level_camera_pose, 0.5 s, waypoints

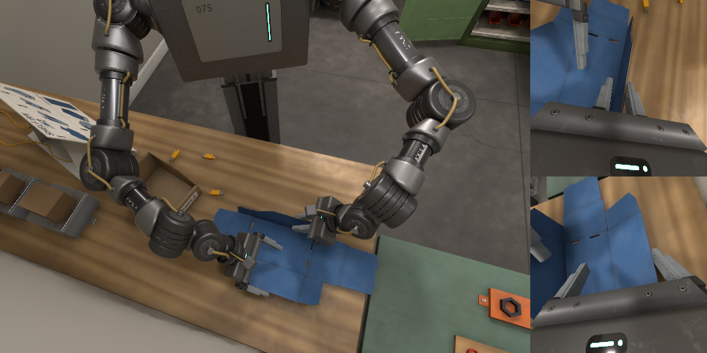R -51 795 155, 65 74 -17, -32 5 -95, 110. L 30 768 270, -63 74 21, 32 0 95, 23. Base. Camera 843, -7 88 48, 100 8 0
R487699289565574483468505405110 L507692318437574521532500595023 B500500500

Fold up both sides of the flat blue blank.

R488699289565574483469505405110 L508692317436574521531500595000
